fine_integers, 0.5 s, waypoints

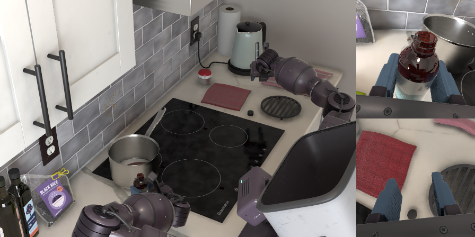R 604 -832 140, 37 -53 -76, -84 -55 -2, 46. L 674 -25 108, 94 -33 -11, -34 -94 0, 46. Camera -47 1019 1220, 41 -72 -56, -87 -49 0
60416,-83209,14012,23627,-12858,8764,4569,67448,-2477,10805,21570,-3742,19263,4604

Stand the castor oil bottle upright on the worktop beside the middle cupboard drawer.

60429,-83257,13983,23623,-12858,8765,4569,66804,-1777,5205,21618,-3711,19282,3618
